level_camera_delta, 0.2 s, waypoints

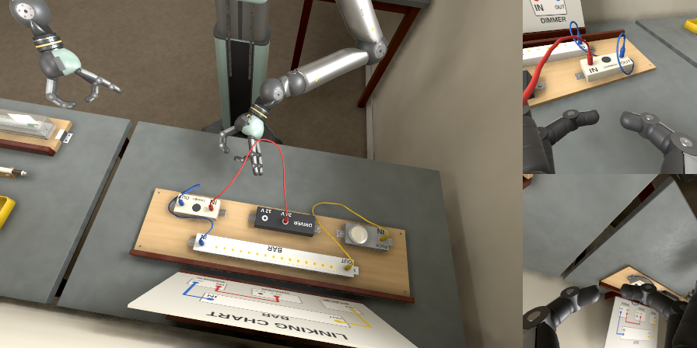R -463 659 540, 24 84 -49, 82 10 57, 22, tips 0 -21 129, 23 103 129, 0 19 131, -23 103 129. L -48 767 449, -52 53 -68, -80 -2 60, 23, tips 0 21 129, 23 -102 130, 0 -20 131, -23 -103 129. Base. Camera 1722, 6 89 46, 100 -6 0

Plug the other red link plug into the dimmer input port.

R500500500501499500501t500499500i500500500m500500500r500500500 L510475515511501491501t500500500i500499499m500500500r500500500 B500500500
